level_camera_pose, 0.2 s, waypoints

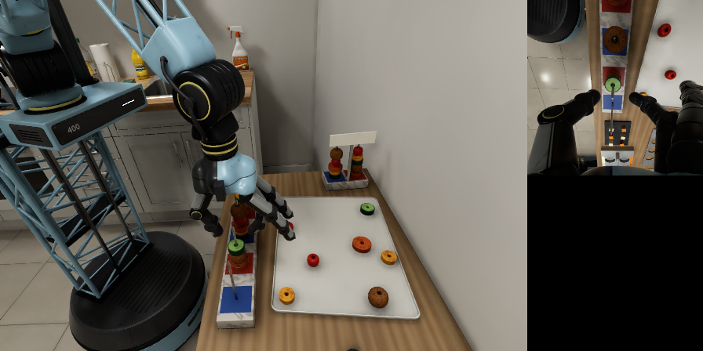R -89 396 405, 0 100 0, 100 0 -1, 49, tips 0 -38 176, 30 111 168, 0 35 178, -30 110 168. Camera 546, -4 56 83, 100 7 0
R478599351500600500600500499049t500500500i500500500m500500500r500500500

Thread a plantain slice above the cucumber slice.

R486593346500600500600500499052t500499500i500512491m500502500r500513491
